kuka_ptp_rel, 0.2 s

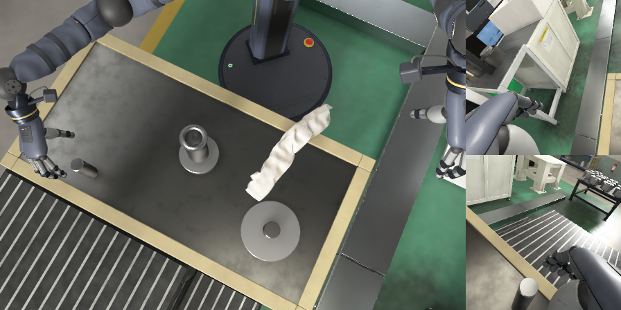R joints -17 68 54 50 85 -76 -28, 334 -781 149, 16 28 -95, 91 -42 3, 92, tips 15 -7 124, 21 100 125, 4 100 125, -13 101 122, -27 97 106. L joints 95 -12 -35 56 25 -110 38, 628 -50 454, 0 0 -100, -100 0 0, 96, tips 15 12 123, 21 -106 124, 4 -106 125, -13 -107 122, -28 -104 102. Torso joints 630. Camera 687 -443 1093, -22 8 -97, 31 95 1

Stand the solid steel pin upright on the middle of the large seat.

R: PTP_REL {A1 0.39, A2 0.13, A3 -0.13, A4 -1.12, A5 0.23, A6 0.47, A7 -0.74}
R: GRIP(92.6)
L: PTP_REL {A1 0.02, A2 -0.04, A3 -0.02, A4 -0.05, A5 -0.01, A6 0.02, A7 0.01}
